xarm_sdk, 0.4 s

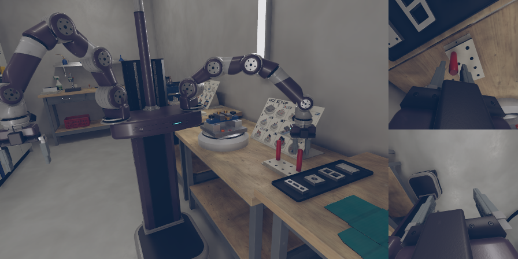R 269 -479 255, 0 0 -100, 0 -100 0, 94. L 422 552 119, 0 0 -100, -62 -79 0, 38. Base. Camera 1073 -214 537, -89 35 -30, 39 92 -6
right.set_servo_cartesian([269.5, -478.8, 254.7, -180.0, 0.1, 0.0])
right.set_gripper_position(850)
left.set_servo_cartesian([421.6, 552.5, 119.1, -179.8, -0.1, -38.0])
left.set_gripper_position(340)
base.move(0.0, 0.0, 0.0)

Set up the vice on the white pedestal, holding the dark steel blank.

right.set_servo_cartesian([269.4, -478.8, 254.8, -179.9, 0.1, 0.0])
left.set_servo_cartesian([421.1, 551.7, 125.8, -179.7, -0.1, -38.0])
left.set_gripper_position(0)
